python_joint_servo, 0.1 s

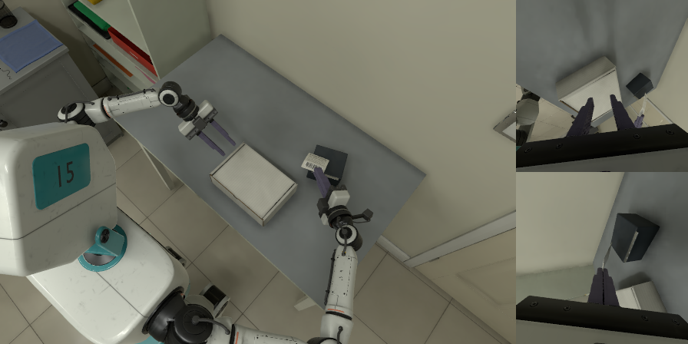R joints 55 62 -63 87 -46 30 -144, 629 -225 967, 61 72 -33, -37 -11 -92, 0. L joints 68 45 -65 95 100 -64 110, 527 81 947, 14 -67 -73, 90 -22 37, 40. Torso joints 344. Base. Camera 146 -348 1932, 34 26 -90, 61 -79 0
right.servo_j([0.968, 1.083, -1.103, 1.526, -0.797, 0.526, -2.506])
right.gripper.move(0.000)
left.servo_j([1.194, 0.789, -1.141, 1.651, 1.751, -1.121, 1.915])
left.gripper.move(0.040)
torso.move(0.344)
base.move(0.000, 0.000, 0.000)

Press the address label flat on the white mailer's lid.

right.servo_j([1.058, 1.187, -1.302, 1.794, -0.906, 0.258, -2.264])
left.servo_j([1.248, 0.656, -1.187, 1.519, 1.742, -1.191, 2.050])
left.gripper.move(0.000)
